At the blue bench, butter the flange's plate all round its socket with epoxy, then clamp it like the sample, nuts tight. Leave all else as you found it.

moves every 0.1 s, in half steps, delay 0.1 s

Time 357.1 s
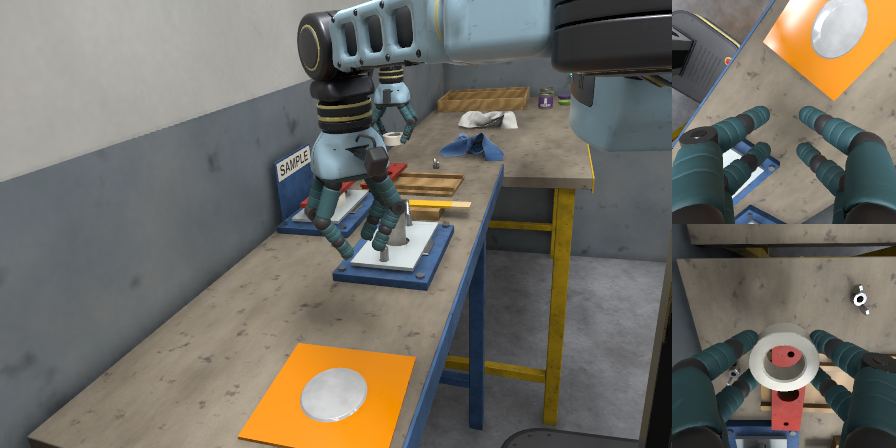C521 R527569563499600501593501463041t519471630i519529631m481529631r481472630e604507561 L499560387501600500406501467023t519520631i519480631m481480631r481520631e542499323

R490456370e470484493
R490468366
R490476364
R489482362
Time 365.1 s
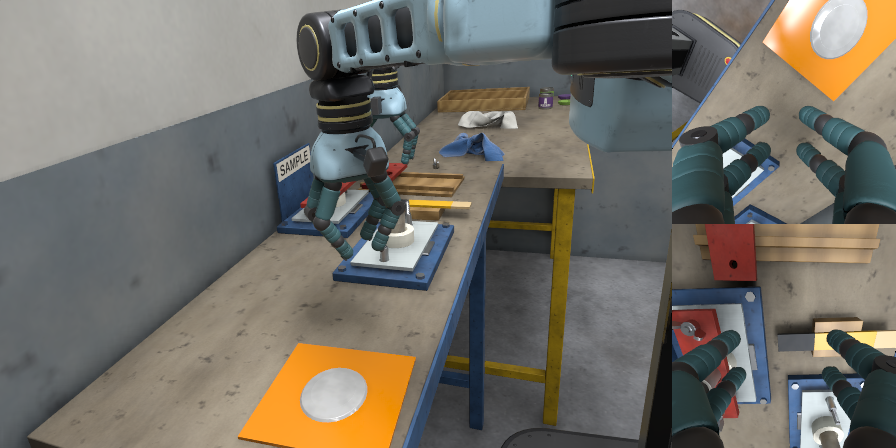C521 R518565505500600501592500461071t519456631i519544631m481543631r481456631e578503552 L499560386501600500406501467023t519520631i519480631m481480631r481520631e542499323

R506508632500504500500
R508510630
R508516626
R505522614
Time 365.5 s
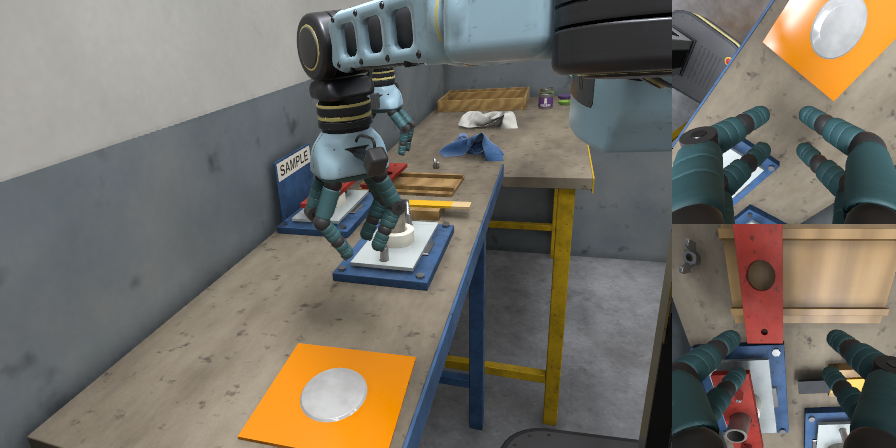C521 R519567528500600500591500459071t519456631i519544631m481543631r481456631e590504557 L499560386500600500406501467023t519520631i519480631m481480631r481520631e542499323

R504530588
R503532558
R503522530
hold
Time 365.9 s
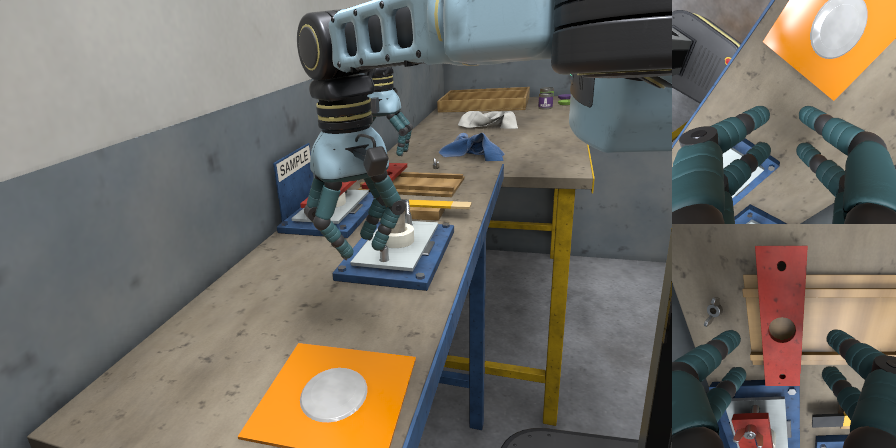C521 R519572540500600500591500459071t519456631i519544631m481543631r481456631e593506558 L499560387500600500406501467023t519520631i519480631m481480631r481520631e542499323

R502502502
hold
R502500498500502500500
hold
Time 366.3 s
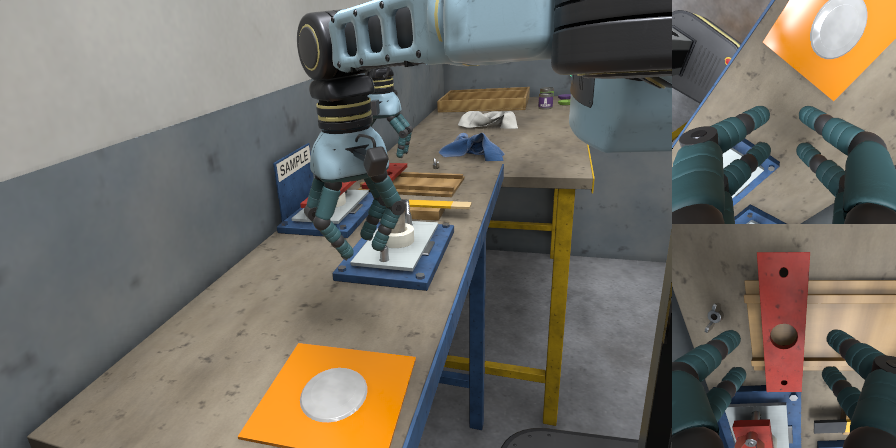C521 R519572541500600500591500459071t519456631i519544631m481543631r481456631e593506559 L499560386500600500406501467023t519520631i519480631m481480631r481520631e542499323

hold
R500518498
R500538496
R500554496
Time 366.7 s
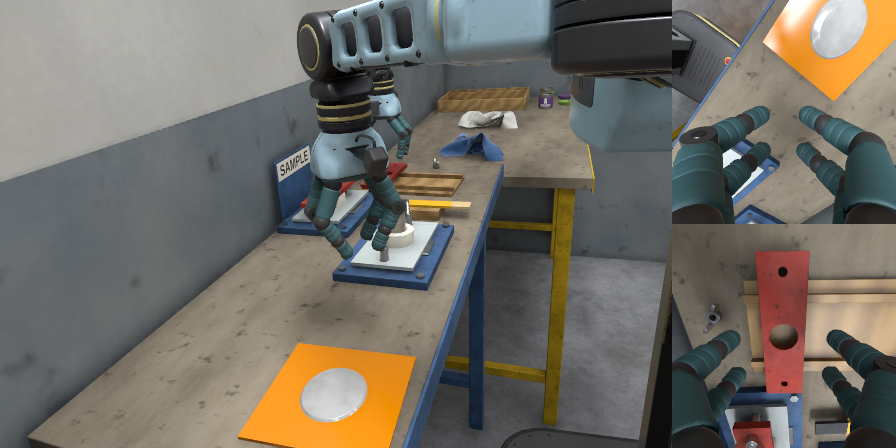C521 R519575540500600500591500458071t519456631i519544631m481543631r481456631e593507558 L499560386500600500406501467023t519520631i519480631m481480631r481520631e542499323

R502558496
R502554498
R502544500e490510496
R502526500e496502498
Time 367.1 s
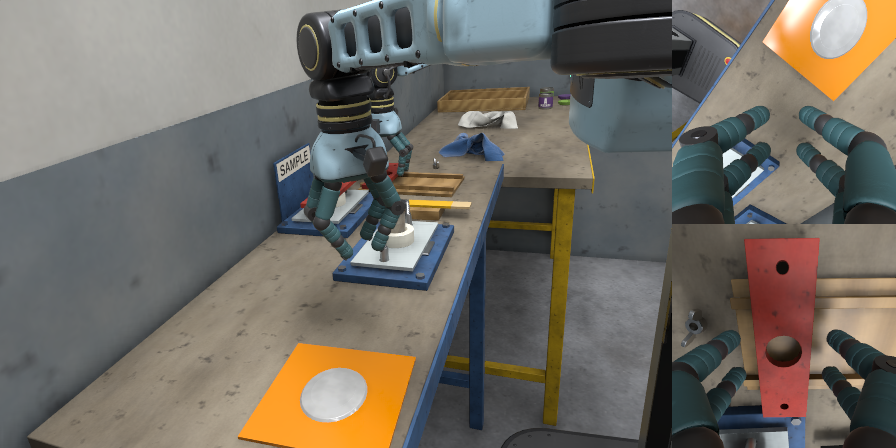C521 R519584540501600500591500458071t519456631i519544631m481543631r481456631e591510558 L499560387500600500406501467023t519520631i519480631m481480631r481520631e542499323

hold
hold
Rt500507500i500494500m500493500r500507500
Rt500513500i500488500m500487500r500513500
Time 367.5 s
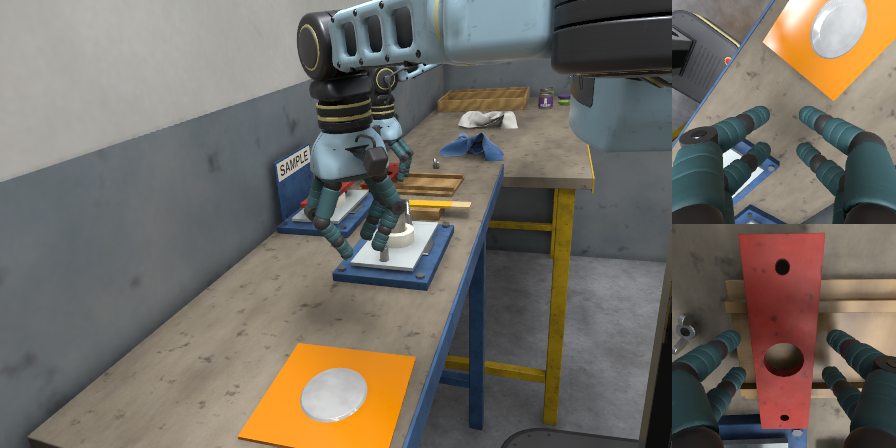C521 R519586540500600500591500458069t519457631i519543631m481543631r481457631e591510558 L499560386500600500406501467023t519520631i519480631m481480631r481520631e542499323

Rt500513500i500488500
Rt500507500i500492500m500493500r500507500
Rt500507500i500489499m500489499r500511499
Rt500517496i500474493m500473493r500526493
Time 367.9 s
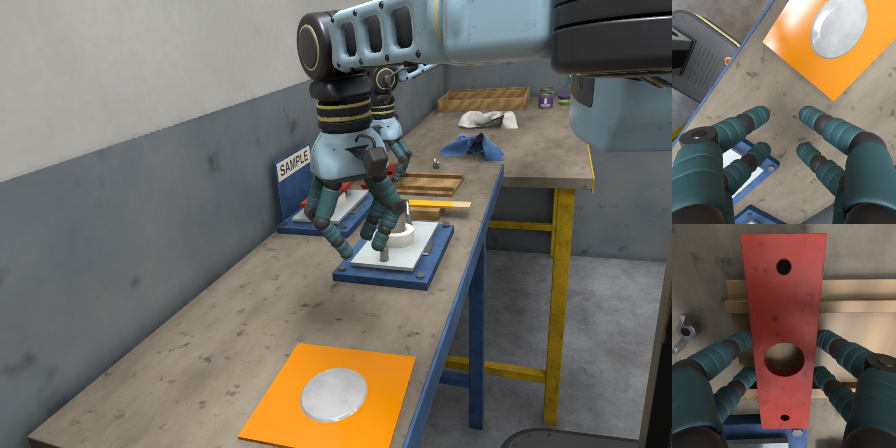C521 R519586540500600500591500458049t519468631i519533631m481533631r481468631e591510558 L499560387500600500406501467023t519520631i519480631m481480631r481520631e542499323

Rt500527491i500460484m500459483r500540484
Rt500528490i500459482m500458482r500541482
Rt500526491i500461484m500460483r500539484
Rt499524492i500462485m500462484r500537485
